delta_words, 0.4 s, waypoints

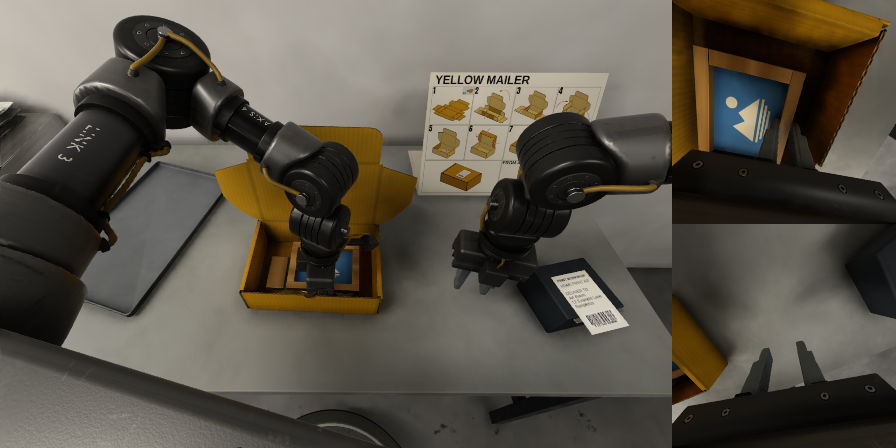R 246 507 262, 0 100 0, 97 0 -25, 35. L -24 571 293, 0 100 0, -5 0 -100, 14. Base. Head 14 52. Camera 615, 0 78 62, 100 0 0

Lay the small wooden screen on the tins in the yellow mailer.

R right 0 L left 1 down 9 near 1 tipaway 0 open 26 B500500500
